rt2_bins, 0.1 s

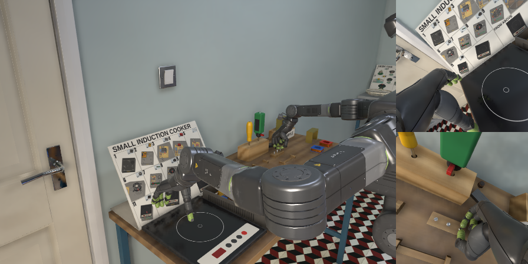R 618 -391 21, -32 21 -92, 94 -7 -34, 0, tips 18 35 106, 19 54 108, 6 44 68, -10 41 61, -21 40 55. L 454 470 134, 0 0 -100, -100 -1 0, 96, tips 15 12 123, 21 -106 124, 4 -106 125, -13 -107 122, -28 -104 102. Base. Camera -135 940 627, 69 -65 -32, -69 -72 -2

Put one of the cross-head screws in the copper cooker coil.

0 128 128 133 128 128 128 255 128 128 128 128 128 128 128 128 128 128 128 128 128 128 128 128 128 128 128 128 128 0 128 128 128 128 128 128 128 128 128 128 128 128 128 128 128 128 128 128
